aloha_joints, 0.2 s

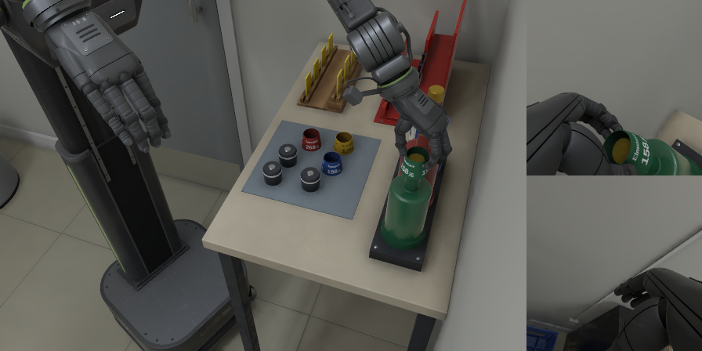R joints 134 41 -116 98 93 -69 55, 563 -175 490, 0 0 -100, 100 0 0, 81, tips 13 -10 103, 18 89 104, 3 90 105, -11 90 102, -24 88 86. L joints 87 26 -98 56 66 -53 47, 723 202 238, 0 0 -100, -99 -11 0, 33, tips 13 -17 104, 20 -63 106, 5 -63 105, -8 -35 47, -18 -35 42. Torso joints 923. Base. Camera 984 -358 823, -53 45 -72, 71 69 -9
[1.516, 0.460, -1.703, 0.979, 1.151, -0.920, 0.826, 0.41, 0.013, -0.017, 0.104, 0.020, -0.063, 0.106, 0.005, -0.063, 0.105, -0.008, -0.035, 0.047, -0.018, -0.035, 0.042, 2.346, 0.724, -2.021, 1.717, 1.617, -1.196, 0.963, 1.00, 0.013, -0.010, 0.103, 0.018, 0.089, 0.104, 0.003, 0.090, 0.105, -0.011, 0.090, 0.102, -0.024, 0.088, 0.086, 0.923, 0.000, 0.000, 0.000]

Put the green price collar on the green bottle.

[1.463, 0.436, -1.734, 0.934, 1.132, -0.850, 0.846, 0.23, 0.014, -0.029, 0.102, 0.019, -0.057, 0.105, 0.005, -0.057, 0.104, -0.008, -0.034, 0.048, -0.018, -0.035, 0.043, 2.345, 0.724, -2.022, 1.718, 1.616, -1.195, 0.964, 1.00, 0.013, -0.010, 0.103, 0.018, 0.089, 0.104, 0.003, 0.090, 0.105, -0.011, 0.090, 0.102, -0.024, 0.088, 0.086, 0.924, 0.000, 0.000, 0.000]
